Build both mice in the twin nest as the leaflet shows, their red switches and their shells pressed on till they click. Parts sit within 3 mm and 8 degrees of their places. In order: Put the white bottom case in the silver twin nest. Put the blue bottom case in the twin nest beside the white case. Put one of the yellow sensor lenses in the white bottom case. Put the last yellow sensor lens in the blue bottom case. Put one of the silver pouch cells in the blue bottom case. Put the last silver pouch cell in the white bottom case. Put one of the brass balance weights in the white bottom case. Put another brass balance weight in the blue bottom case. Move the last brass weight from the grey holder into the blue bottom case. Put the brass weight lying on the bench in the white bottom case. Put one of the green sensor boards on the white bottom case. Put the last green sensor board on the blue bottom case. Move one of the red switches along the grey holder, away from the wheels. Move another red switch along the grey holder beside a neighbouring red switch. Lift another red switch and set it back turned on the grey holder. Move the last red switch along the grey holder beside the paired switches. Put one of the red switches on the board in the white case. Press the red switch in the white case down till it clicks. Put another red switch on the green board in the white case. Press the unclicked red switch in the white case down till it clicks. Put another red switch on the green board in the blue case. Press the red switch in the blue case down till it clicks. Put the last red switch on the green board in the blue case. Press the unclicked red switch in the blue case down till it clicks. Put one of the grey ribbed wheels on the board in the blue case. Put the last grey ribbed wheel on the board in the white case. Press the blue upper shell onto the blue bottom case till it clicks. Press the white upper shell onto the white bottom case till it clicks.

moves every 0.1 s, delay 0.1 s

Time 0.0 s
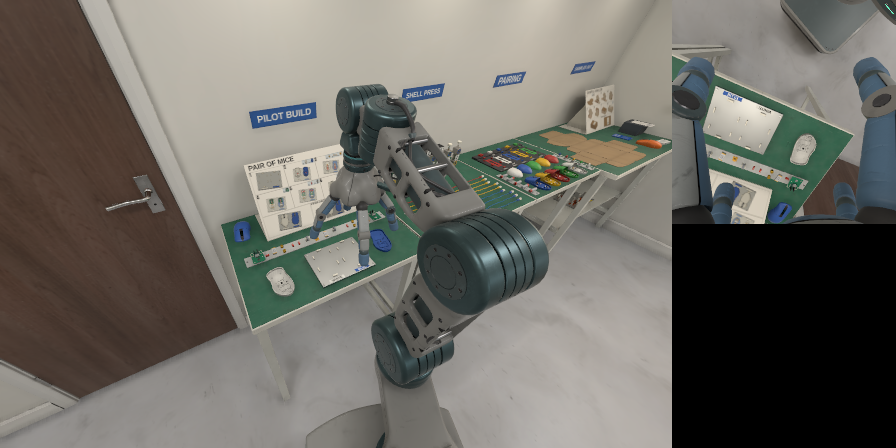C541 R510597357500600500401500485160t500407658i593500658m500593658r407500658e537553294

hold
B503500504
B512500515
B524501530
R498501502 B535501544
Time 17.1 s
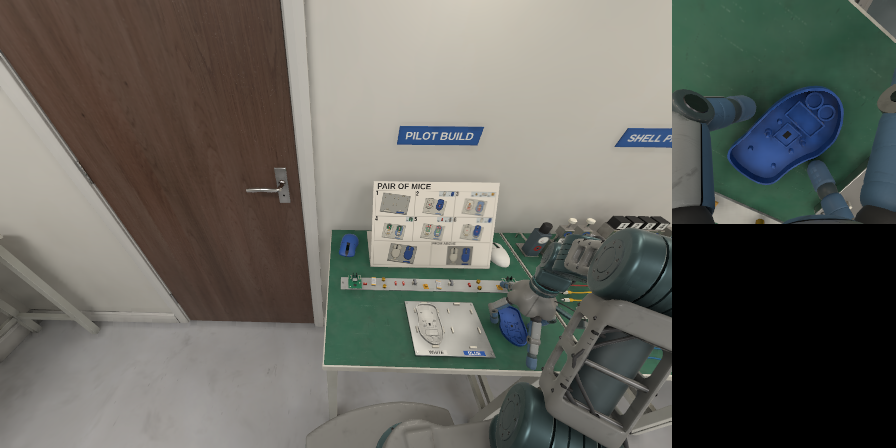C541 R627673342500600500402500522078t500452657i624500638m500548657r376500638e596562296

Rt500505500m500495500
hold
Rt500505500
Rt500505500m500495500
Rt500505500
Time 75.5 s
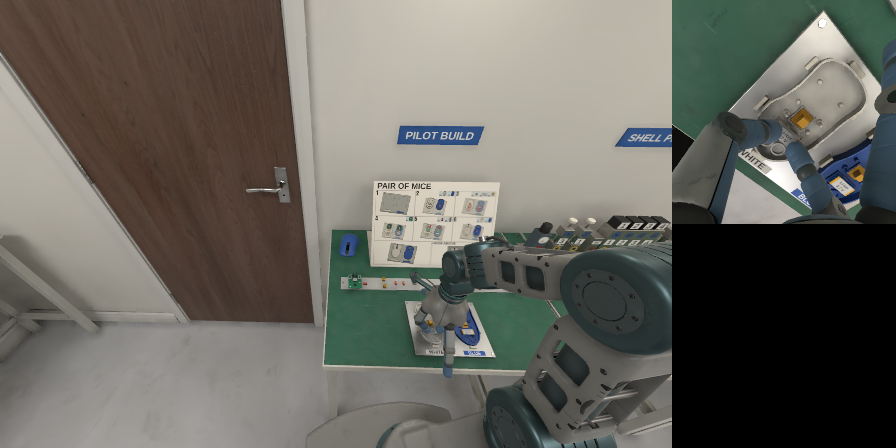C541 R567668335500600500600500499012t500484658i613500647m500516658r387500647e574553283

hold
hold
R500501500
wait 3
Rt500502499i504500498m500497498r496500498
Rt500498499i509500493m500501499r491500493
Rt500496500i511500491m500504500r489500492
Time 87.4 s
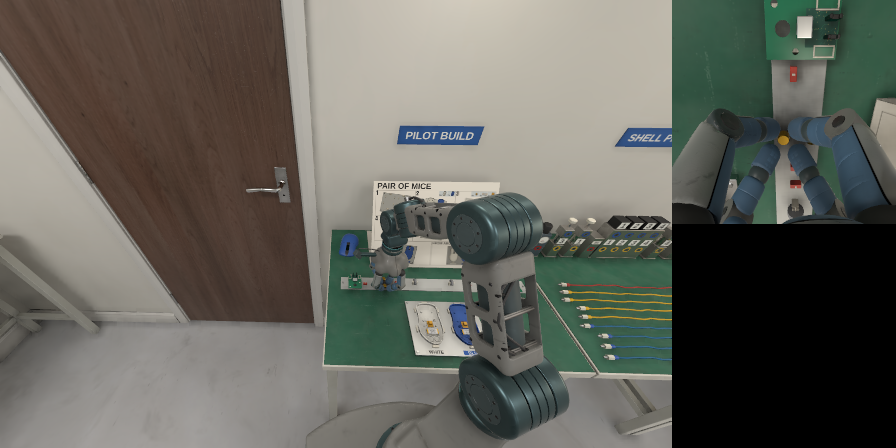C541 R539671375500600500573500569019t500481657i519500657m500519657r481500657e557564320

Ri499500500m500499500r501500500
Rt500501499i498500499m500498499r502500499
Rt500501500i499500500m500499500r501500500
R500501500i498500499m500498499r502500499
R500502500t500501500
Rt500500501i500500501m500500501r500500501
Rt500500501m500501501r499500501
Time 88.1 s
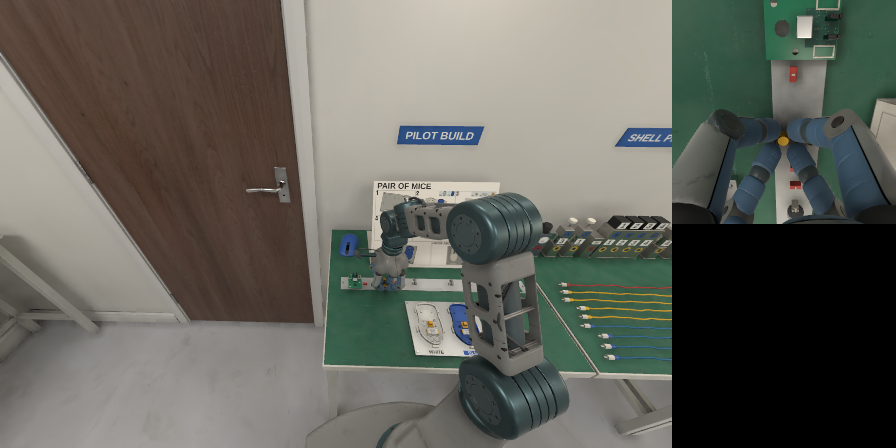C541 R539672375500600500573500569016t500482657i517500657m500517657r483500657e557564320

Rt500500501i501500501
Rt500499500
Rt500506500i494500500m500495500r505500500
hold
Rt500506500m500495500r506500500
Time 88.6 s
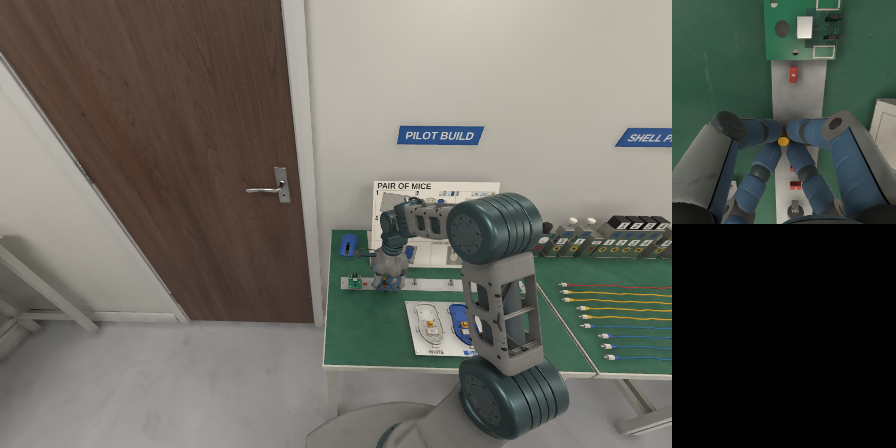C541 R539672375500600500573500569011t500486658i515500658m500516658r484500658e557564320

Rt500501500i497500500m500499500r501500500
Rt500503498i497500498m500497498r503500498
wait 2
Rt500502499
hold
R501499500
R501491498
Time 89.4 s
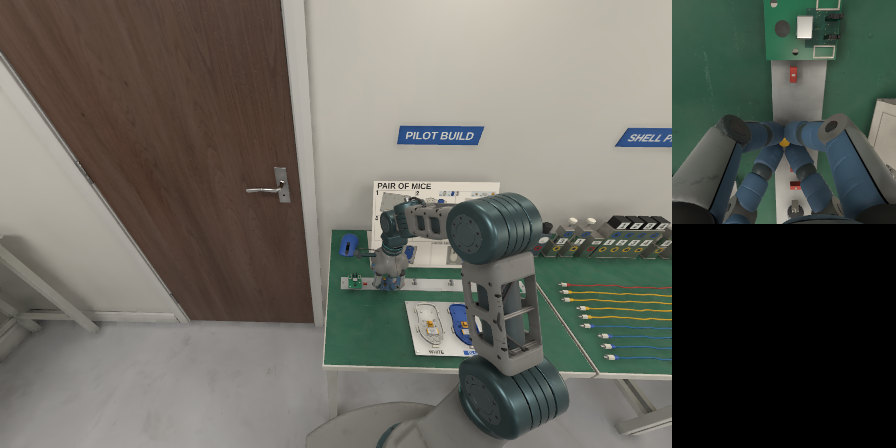C541 R539672375500600500573500569008t500488658i513500658m500515658r486500658e557564320

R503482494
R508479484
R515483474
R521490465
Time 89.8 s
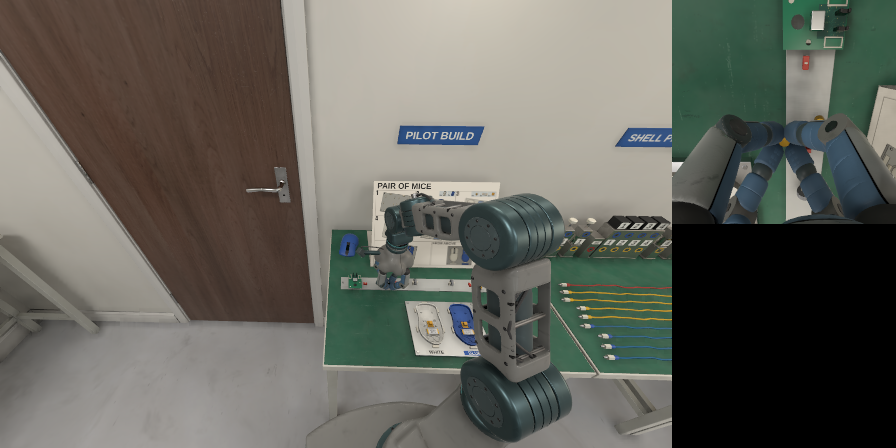C541 R542665370500600500573500569008t500487658i513500658m500515658r486500658e560561315

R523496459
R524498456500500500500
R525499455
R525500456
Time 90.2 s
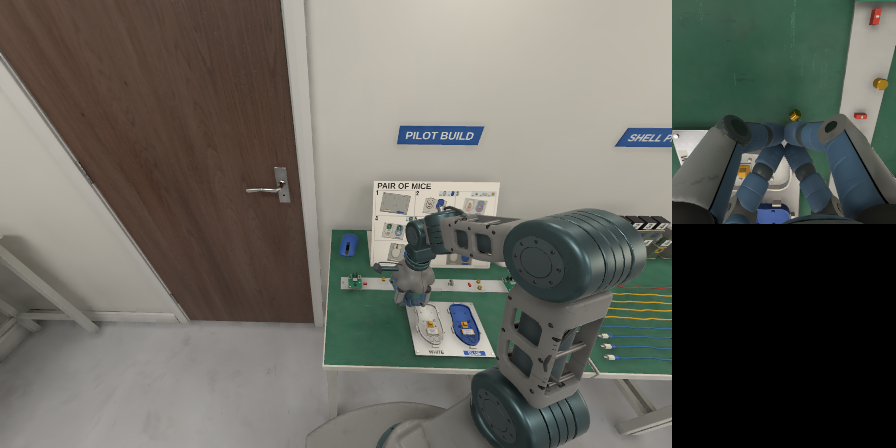C541 R552663352500600501573499569006t500488657i512500657m500513657r487500657e567555299

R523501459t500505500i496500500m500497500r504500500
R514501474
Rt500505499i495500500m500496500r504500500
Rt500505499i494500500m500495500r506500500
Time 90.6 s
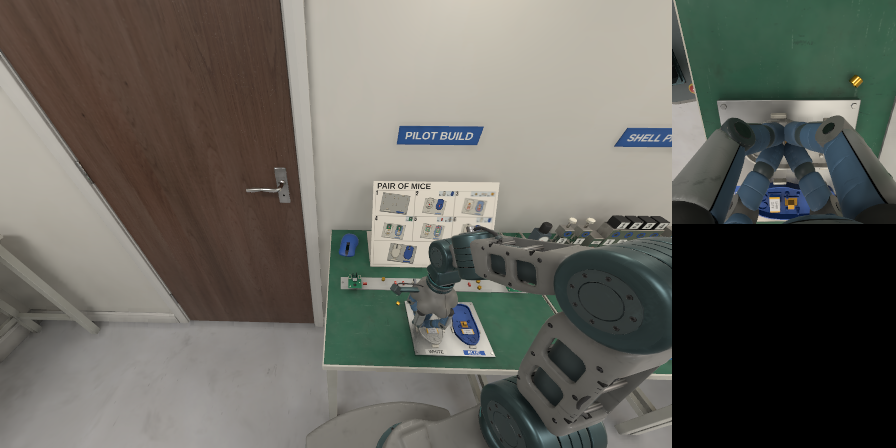C541 R559663339500600501573499569004t500490659i512500658m500512658r488500658e572553284

Ri494500499m500494500r507500499
Rt500504498i496500498m500495499r505500498
R500500500i495500497m500497498r504500497
Rt500498498i501500498m500503498r498500498
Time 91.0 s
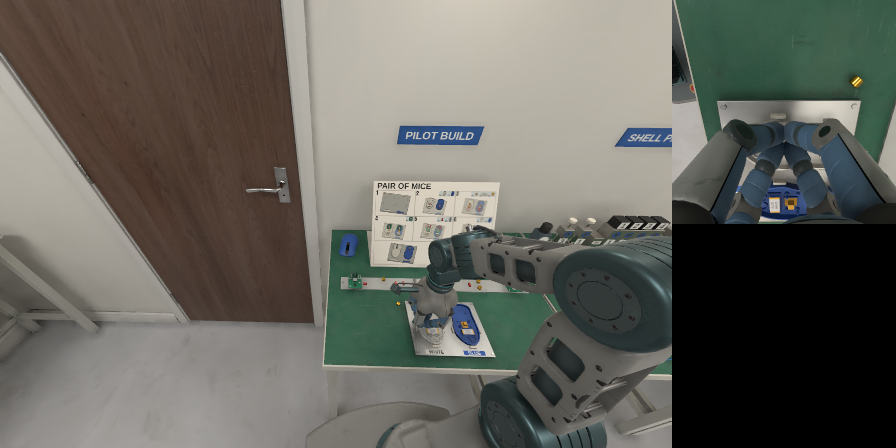C541 R559663339500600500573500569003t500490659i512500660m500511659r488500660e572553284

Rt500489498i510500498m500511498r490500498
Rt500484499i515500499m500514499r486500499
Ri513500499m500512499r487500499
Rt500493500m500507500r492500500
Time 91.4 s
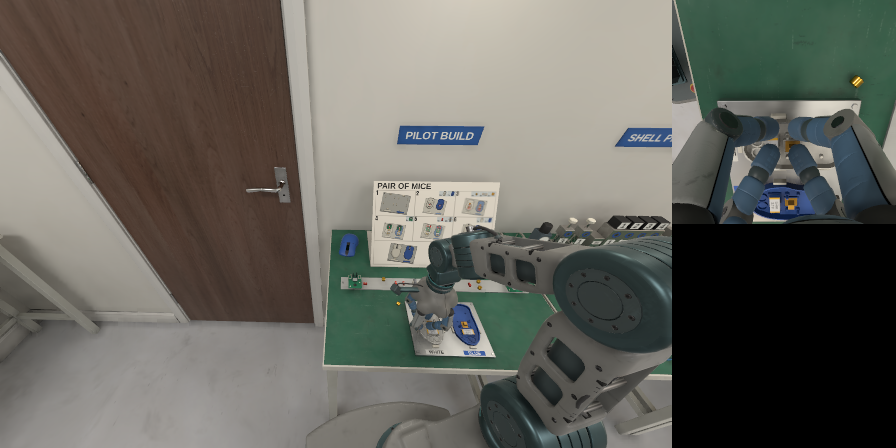C541 R559663339500600500573500569026t500477658i522500658m500522658r478500658e572553284

hold
hold
Rm500501500
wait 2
R500495500
R500491500
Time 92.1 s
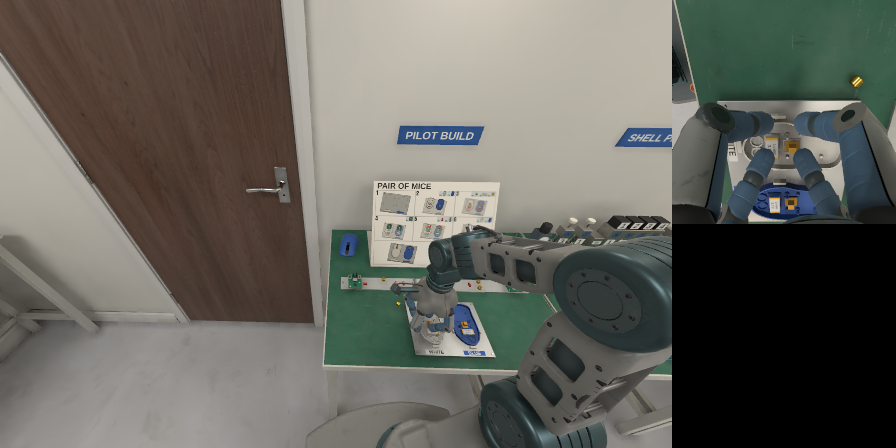C541 R559663339500600500573500569035t500473658i527500657m500527657r473500658e572553284

R500493500
hold
R500500500
hold
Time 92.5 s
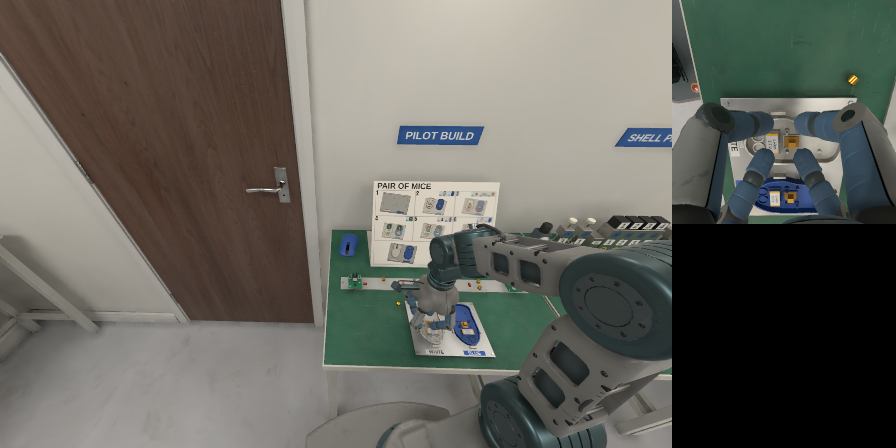C541 R559661339500600500573500569035t500473658i527500657m500527657r473500658e572552282

Rt500499500i501500500r499500500
Rt500490503i514500504m500510503r486500504
Rt500469506i544500506m500531506r456500505
Rt500448503i573500495m500552503r427500495
Rt500448497i579500480m500555497r421500480
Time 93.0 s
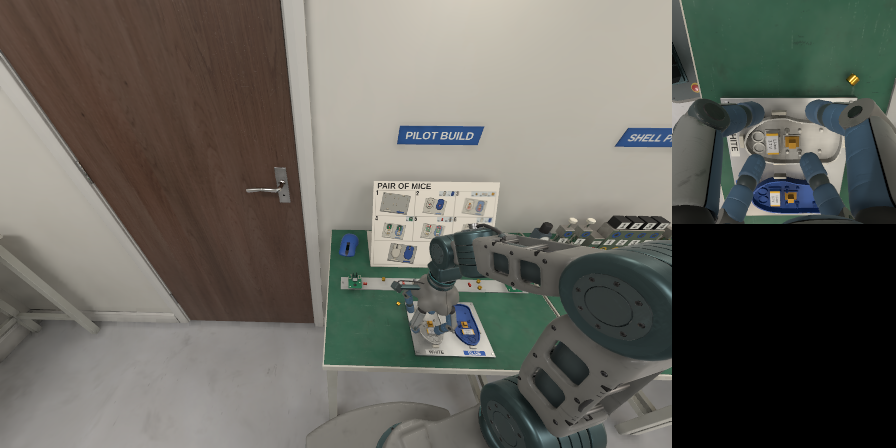C541 R559661339500600500573500569073t500453663i552500664m500545662r448500663e572552282

Rt500464494i557500476m500540494r443500476
hold
Ri513500489r487500490
hold
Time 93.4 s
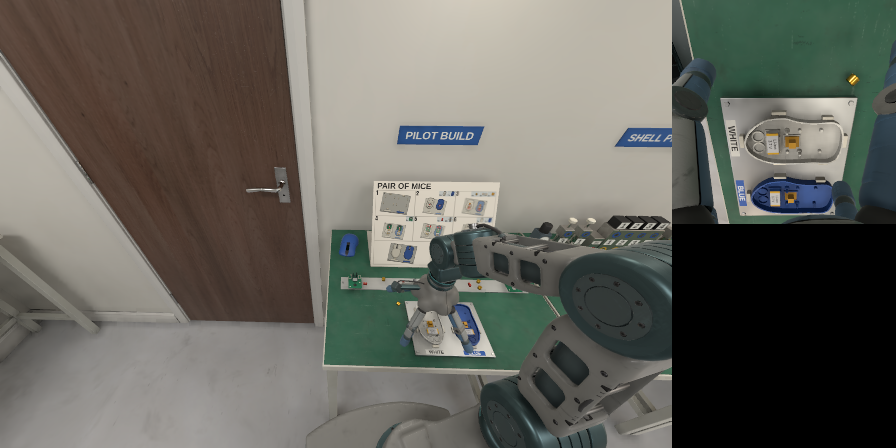C541 R559661339500600500573500569160t500408658i618500643m500591658r381500643e572552282

Rt500504500m500496500
hold
Rt500504500m500495500
Rt500504499m500496499
Rm500496500
Rt500504500m500496500
Rt500505500m500495500
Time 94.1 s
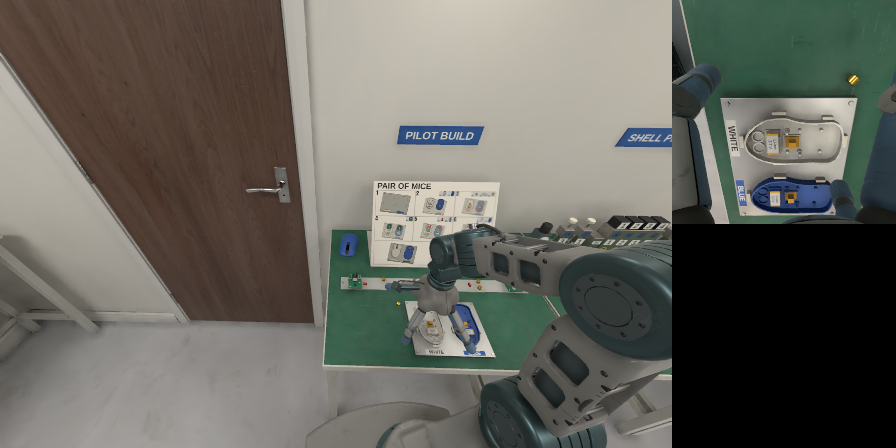C541 R559661339500600500573500569151t500415657i624500638m500585658r376500638e572552282

Rt500505500
Rt500505500m500496500
Rt500505500m500496500
Rt500505500m500496500
Rt500505500m500496500
Rt500505500m500496500
Rt500505500m500496500
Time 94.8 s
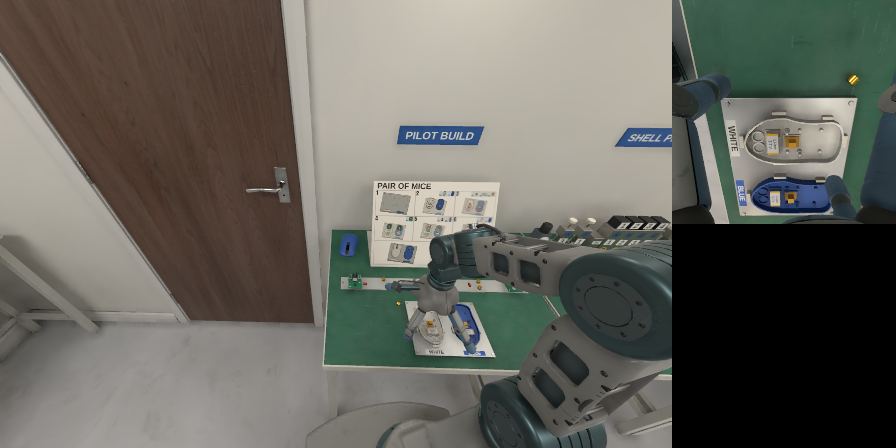C541 R559661339500600500573500569132t500425658i624500638m500577658r376500638e572552282

Rt500505500m500495500
Rt500505500m500495500
Rt500505500m500495500
Rt500505500m500495500
Rt500505500m500495500
Rt500505500m500495500
Rt500505500m500495500
Rt500505500m500495500
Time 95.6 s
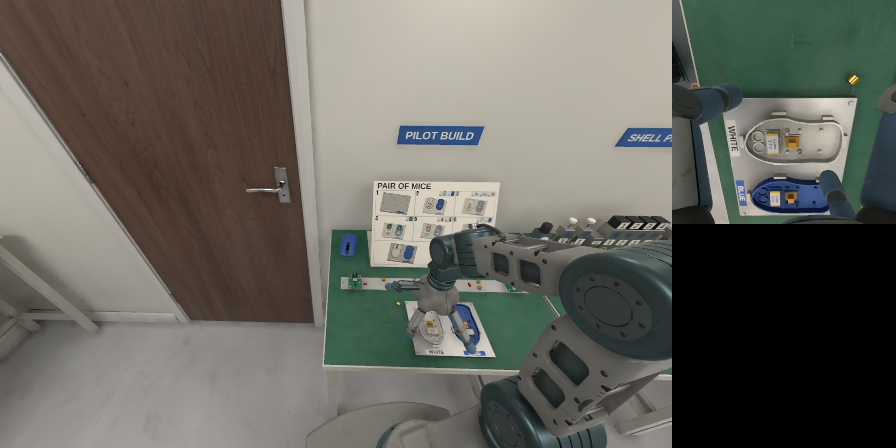C541 R559661339500600500573500569109t500438657i624500638m500566658r376500638e572552282

Rt500505500m500495500
Rt500505500m500495500
Rt500505500m500495500
Rt500505500m500495500
Rt500505500m500495500
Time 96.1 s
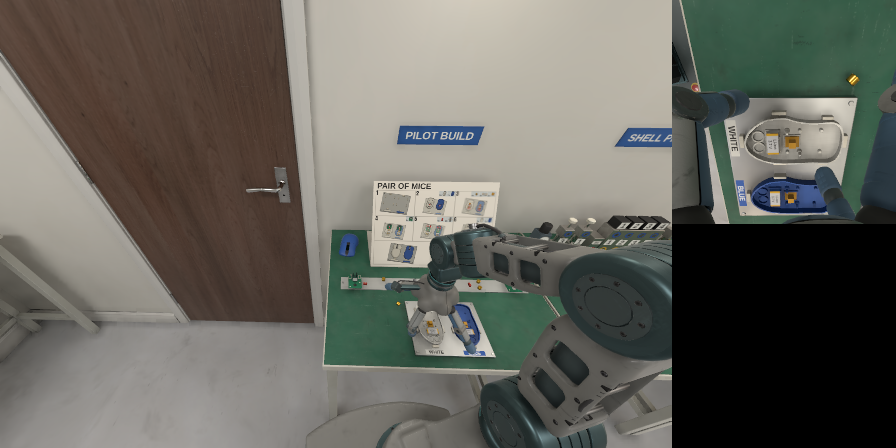C541 R559661339500600500573500569096t500445657i624500638m500560658r376500638e572552282

Rt500505500m500495500
Rt500505500m500495500
Rt500505500m500495500
Rt500505500m500495500
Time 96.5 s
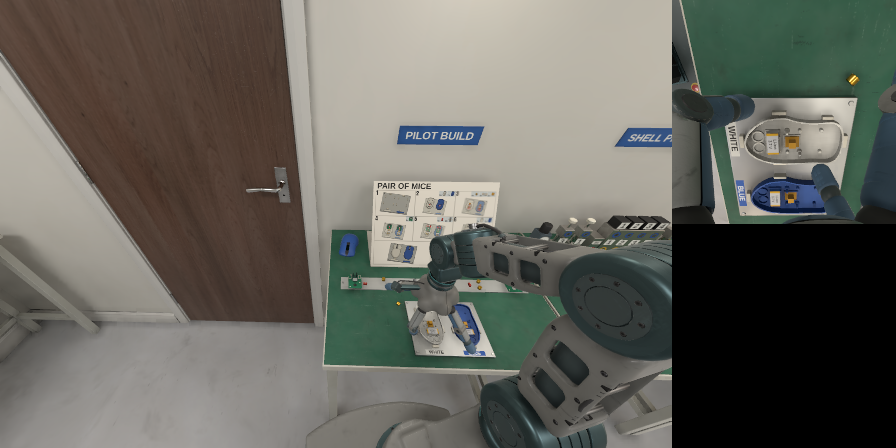C541 R559661339500600500573500569084t500451658i624500638m500554658r376500638e572552282

Rt500505500m500495500
Rt500505500m500495500
Rt500505500m500495500
Rt500505500m500495500
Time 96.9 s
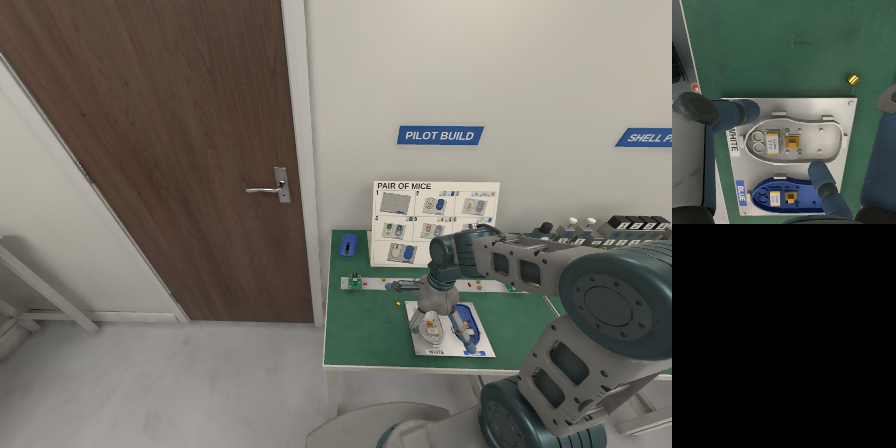C541 R559661339500600500573500569073t500457658i624500638m500549658r376500638e572552282

Rt500505500m500495500
Rt500505500m500494500
Rt500505500m500494500
Rt500505500m500495500
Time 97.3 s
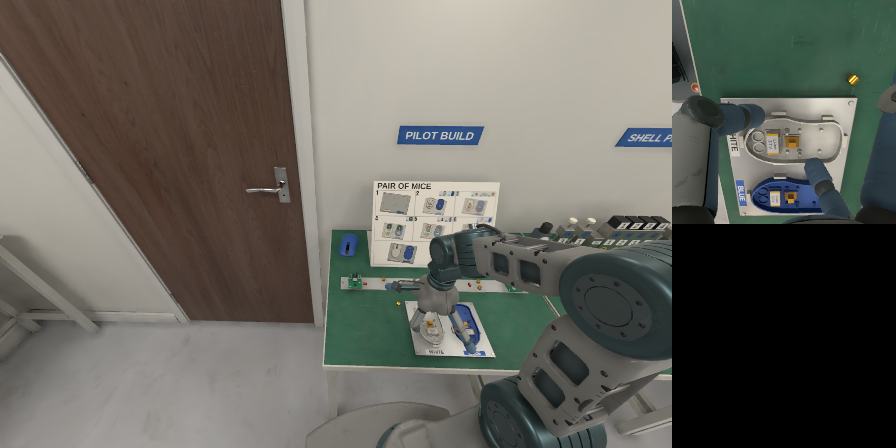C541 R559661339500600500573500569060t500463658i624500638m500543658r376500638e572552282

Rt500505500m500495500
Rt500505500m500495500
Rt500505500m500495500
Rt500505500m500495500
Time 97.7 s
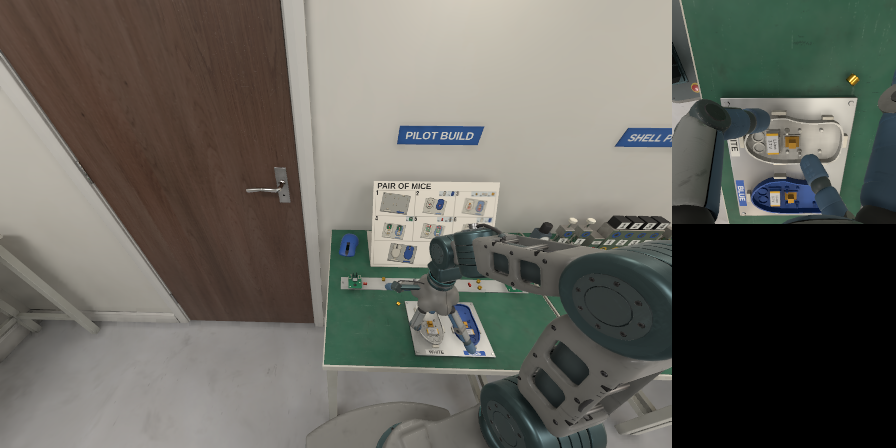C541 R559661339500600500573500569048t500470658i624500638m500537658r376500638e572552282

Rt500505500m500495500
Rt500505500m500495500
Rt500505500m500495500
Rt500505500m500495500
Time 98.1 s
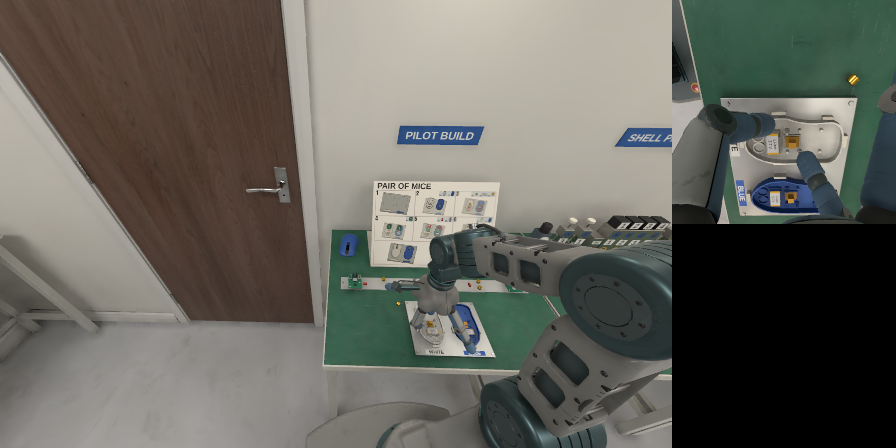C541 R559661339500600500573500569036t500476658i624500638m500531658r376500638e572552282

Rt500505500m500495500
Rt500505500m500495500
Rt500505500m500495500
Rt500505500m500495500
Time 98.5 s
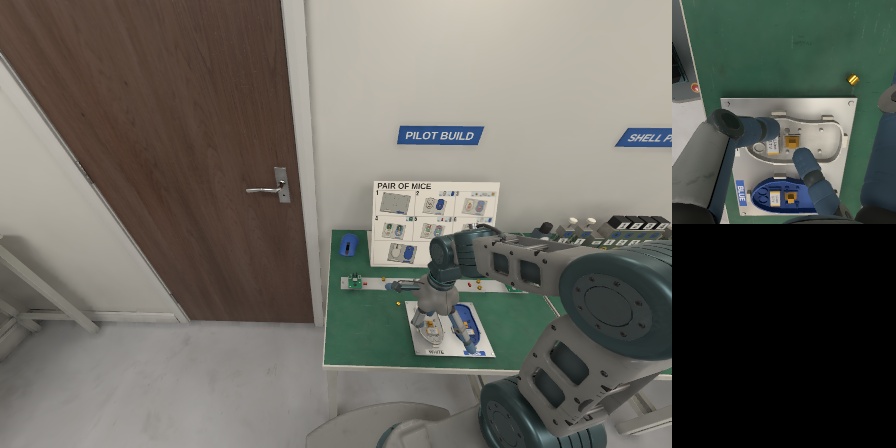C541 R559661339500600500573500569025t500481658i624500638m500526658r376500638e572552282

Rt500505500m500495500
Rt500505500m500495500
Rt500506500m500495500
Rt500506500m500494500
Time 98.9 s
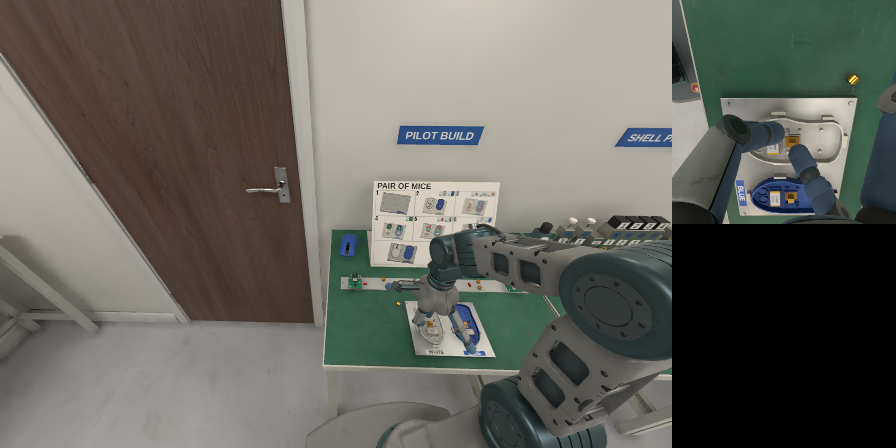C541 R559661339500600500573500569012t500488658i624500638m500519658r376500638e572552282

Rm500494500
R499499501m500494500
R496496507500504500500m500494500
R491493515500510500500m500494500
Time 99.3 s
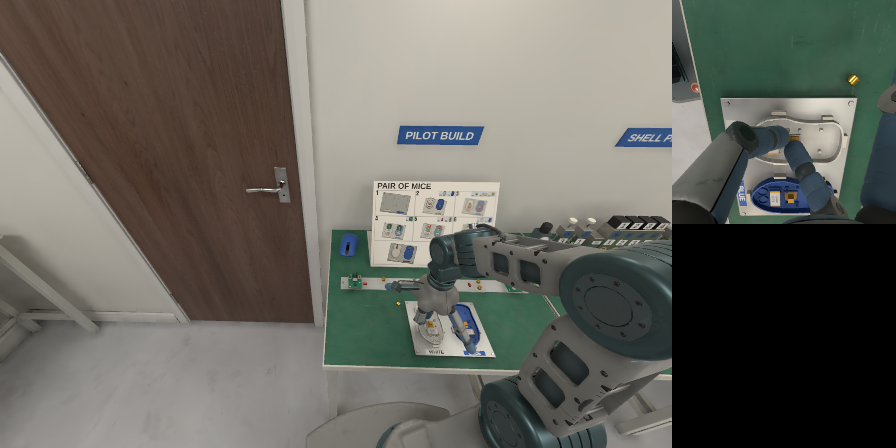C541 R559661339500600500573500569000t500494658i624500638m500513658r376500638e572552282

R484494526500516500500m500496499
R480498534500521500500t500504498i499500501m500495497r501500501
R480504535500521500500t500503498i497500502m500496497r502500502
R482510530500518500500i497500503r503500502
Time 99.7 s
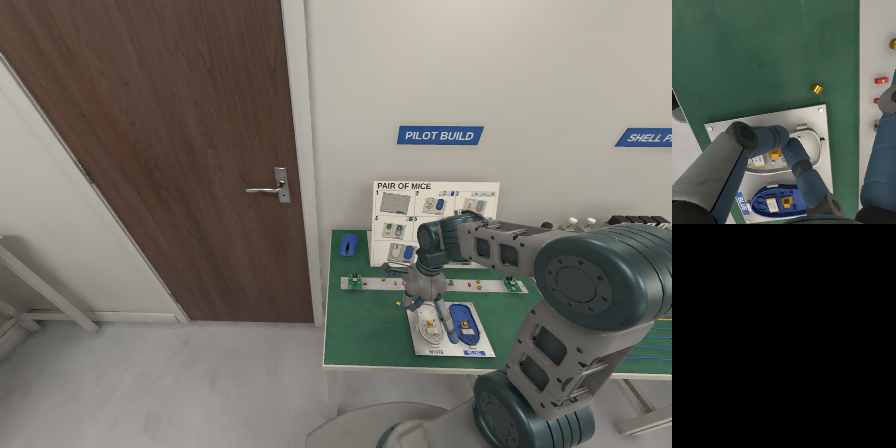C541 R553659349500600500586500551000t500493658i624500638m500509658r376500638e569553291

R488515520501513500500t500502499i497500503m500497498r502500502
R492519513501508500500i496500503m500497499r502500502
R496518507501504501500i498500501r503500502
R499515503r501500501
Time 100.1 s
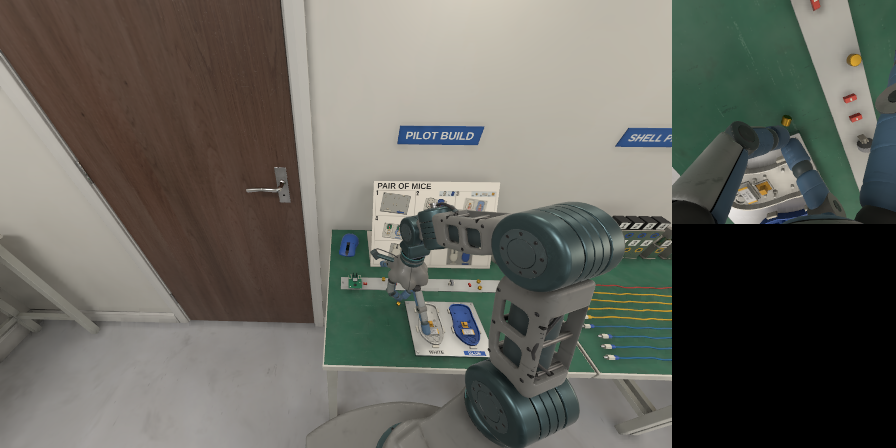C541 R548663358500600500594500533000t500494658i621500641m500510658r379500641e564556304

R500509500i501500500
Rt500502499r500500499
Rr500500499
Rr501500500
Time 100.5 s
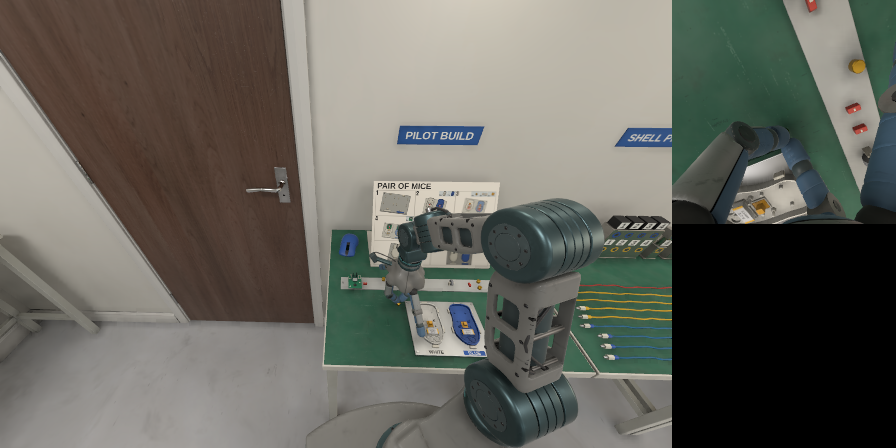C541 R547669359500600500595500531000t500494658i620500642m500510658r380500642e563557307

Ri502500498r499500500
R500502500
R500504500
R500505500
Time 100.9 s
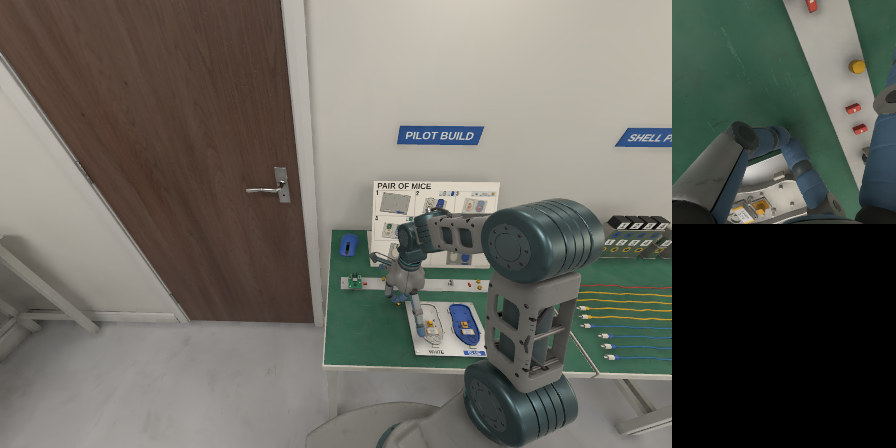C541 R547669359500600500595500531000t500494658i621500641m500510658r380500642e563557307

R500505500r499500499
hold
hold
Rr499500499
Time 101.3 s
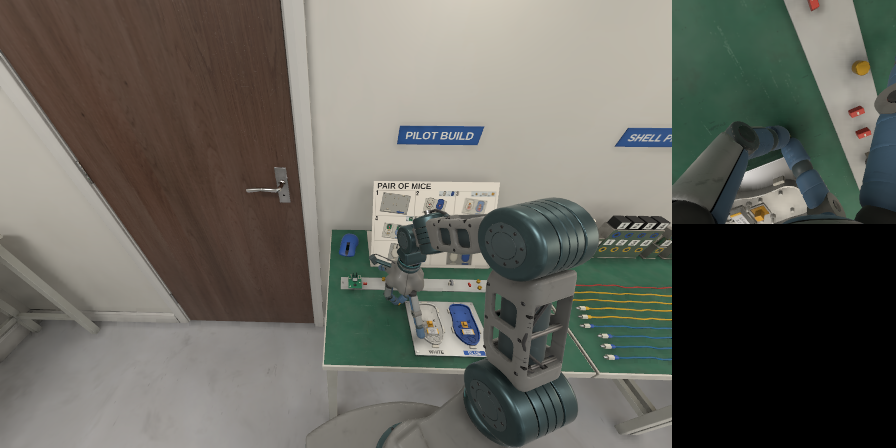C541 R547671359500600500595500531000t500494658i621500640m500510658r379500641e563558308

R500501500
hold
R500501500
R500502500
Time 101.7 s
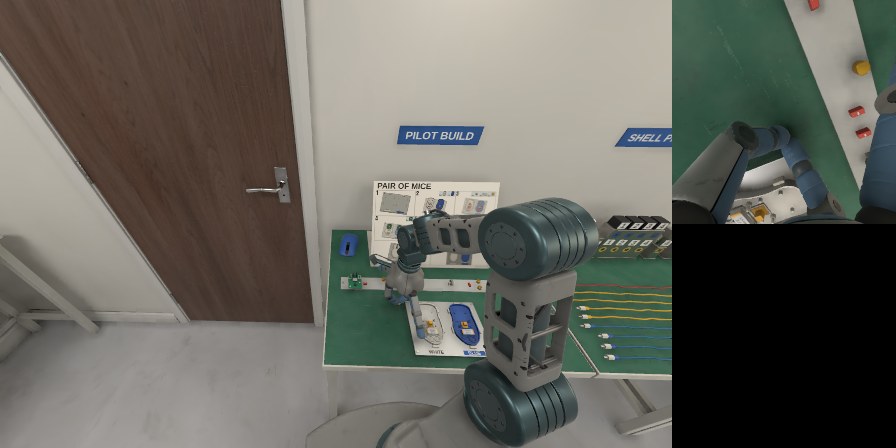C541 R547671359500600500595500531000t500494658i622500640m500510658r379500641e563558308

hold
Rt500503499
hold
hold
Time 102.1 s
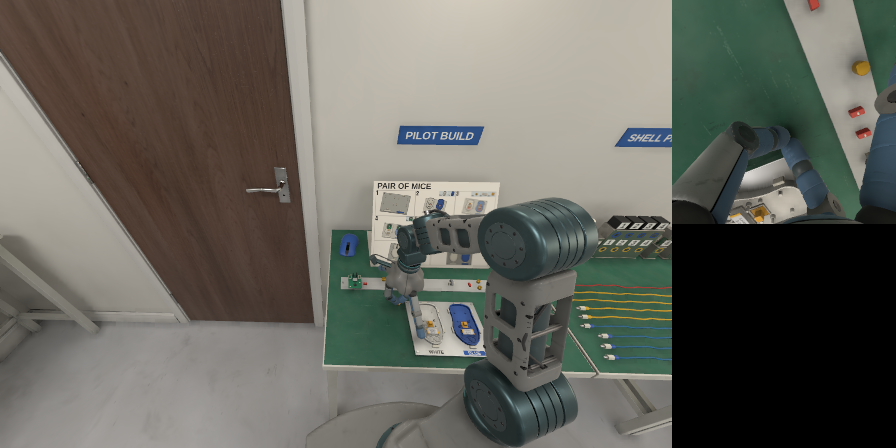C541 R547671359500600500595500531000t500494658i622500640m500510658r379500641e563558308

R498501501
R496502503
R495502505
R495501505
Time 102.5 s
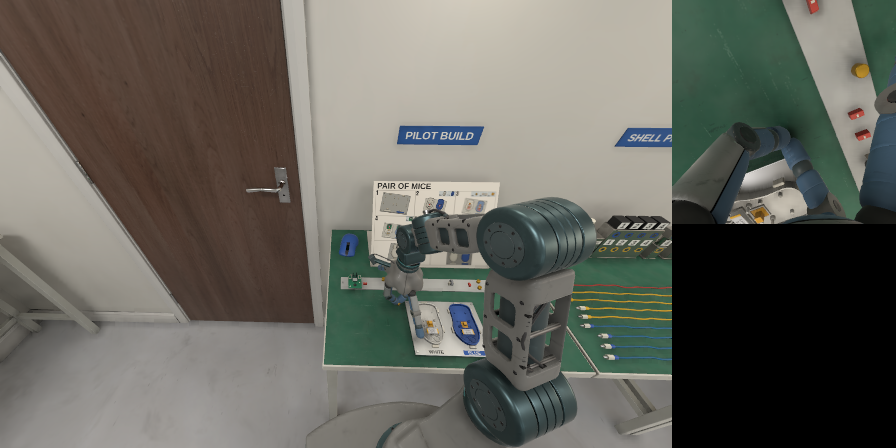C541 R546671360500600500595500531000t500495658i622500640m500510658r379500641e563558309

R495499504t500500499m500498499
R497497502
R499492501t500496500i501500499m500501499r499500499
R500488500t500490501i502500498m500506500r498500498
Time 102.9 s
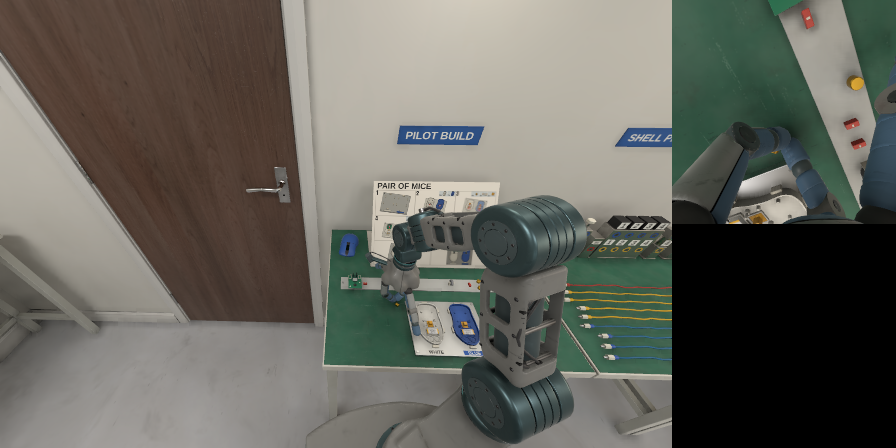C541 R545671361500600500595500531000t500495657i622500640m500509658r379500641e562558310

R501486500t500487501m500510500
R501487499t500489500i502500498m500509500r498500498
R501492499
R500497500
